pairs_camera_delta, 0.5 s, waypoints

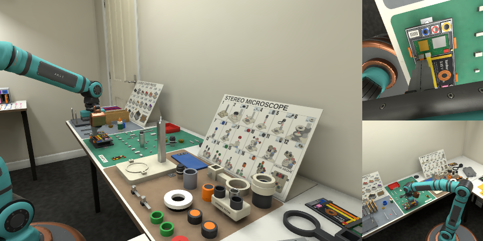R -441 65 1171, -1 97 24, 83 -13 55, 0. Base. Camera 1182, 0 -97 -24

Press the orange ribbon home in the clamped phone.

position x=+13 y=+17 z=-19 rotation rx=-0.3 ry=+0.0 rz=-0.2 | base forward=+0 left=+0 turn_left=+0.0
